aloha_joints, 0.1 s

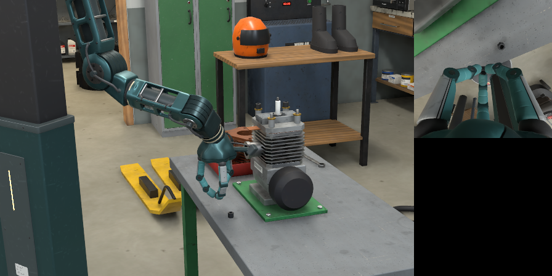R joints 80 6 72 41 -71 96, 209 -322 50, 1 1 -100, -99 12 -1, 8, tips 0 -12 152, 11 6 151, -10 6 152. Torso joints 828. Base. Camera -1030 -1163 664, 78 55 -30, 57 -82 -3
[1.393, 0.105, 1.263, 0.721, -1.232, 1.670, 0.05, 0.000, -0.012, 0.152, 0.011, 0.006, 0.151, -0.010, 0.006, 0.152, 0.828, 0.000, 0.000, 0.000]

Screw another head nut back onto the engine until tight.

[1.403, 0.118, 1.422, 0.712, -1.410, 1.758, 0.00, 0.000, -0.002, 0.146, -0.002, -0.001, 0.143, 0.004, -0.002, 0.143, 0.828, 0.000, 0.000, 0.000]
